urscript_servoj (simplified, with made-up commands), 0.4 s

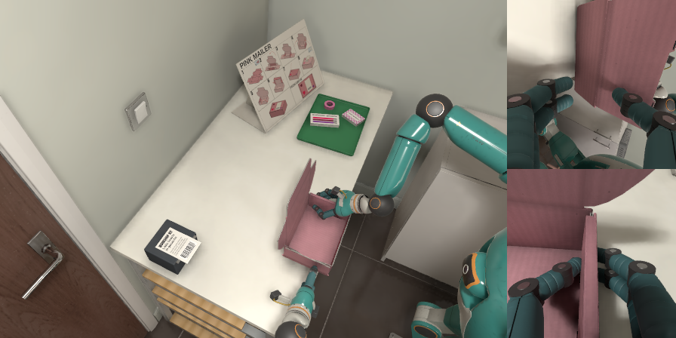R joints 119 47 -122 113 -153 67 26, 597 -139 829, 78 -8 -61, 5 -98 19, 4, tips 0 -17 143, 12 5 146, -12 2 142. L joints 51 57 -22 93 -68 68 -63, 519 146 879, 6 -85 -52, 2 -52 85, 45, tips 0 33 146, 12 -29 147, -12 -29 146. Torso joints 421. Base. Camera 487 572 1880, 28 -55 -78, -89 -45 0
right: servoj([2.0705, 0.8184, -2.1356, 1.9693, -2.6703, 1.1657, 0.4530])
right: rq_move(248)
right: set_thumb([0.000, -0.017, 0.143])
right: set_index([0.012, 0.005, 0.146])
right: set_middle([-0.012, 0.002, 0.142])
left: servoj([0.8952, 0.9917, -0.3868, 1.6304, -1.1922, 1.1883, -1.0933])
left: rq_move(164)
left: set_thumb([0.000, 0.033, 0.146])
left: set_index([0.012, -0.029, 0.147])
left: set_middle([-0.012, -0.029, 0.146])
set_torso([0.421])
set_base([0.000, 0.000, 0.0000])

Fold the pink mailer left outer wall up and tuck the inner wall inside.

right: servoj([2.0422, 0.7884, -2.1460, 1.9565, -2.7188, 1.2214, 0.4862])
right: rq_move(255)
right: set_thumb([0.000, 0.005, 0.133])
right: set_index([0.012, -0.018, 0.133])
right: set_middle([-0.012, -0.007, 0.137])
left: servoj([1.1192, 0.9387, -0.5579, 1.6406, -1.3580, 1.2298, -0.8949])
left: rq_move(169)
left: set_thumb([0.000, 0.030, 0.145])
left: set_middle([-0.012, -0.029, 0.147])
